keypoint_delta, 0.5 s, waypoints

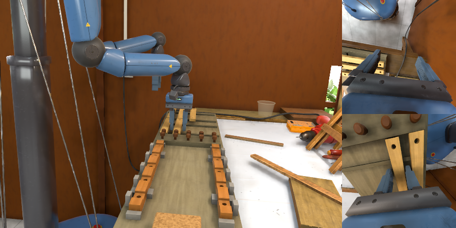R 39 299 1039, 0 100 0, -100 0 9, 35. L -63 212 1436, 0 100 -1, 9 1 100, 94. Base. Camera 349, 1 24 97, 100 -4 0

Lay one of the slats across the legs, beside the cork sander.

R500497500465499503535499497 L500500500 B500500500
